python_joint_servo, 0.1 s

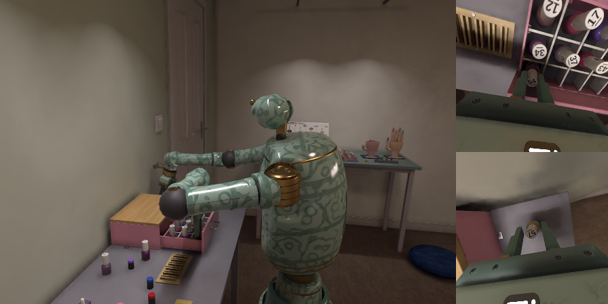R joints 79 32 -63 61 86 -91 -129, 695 -288 65, 32 1 -95, 2 -100 -1, 37. L joints 95 25 -95 116 114 -104 -55, 403 61 81, 0 1 -100, 1 -100 -1, 20. Torso joints 252. Base. Camera 97 1113 661, 17 -96 -23, -98 -18 1
right.servo_j([1.382, 0.553, -1.091, 1.067, 1.505, -1.592, -2.252])
right.gripper.move(0.037)
left.servo_j([1.661, 0.434, -1.659, 2.029, 1.993, -1.816, -0.953])
left.gripper.move(0.020)
torso.move(0.252)
base.move(0.000, 0.000, 0.000)

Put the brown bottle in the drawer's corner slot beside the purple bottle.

right.servo_j([1.383, 0.553, -1.091, 1.067, 1.506, -1.593, -2.253])
left.servo_j([1.655, 0.439, -1.660, 2.032, 1.985, -1.813, -0.955])
left.gripper.move(0.000)
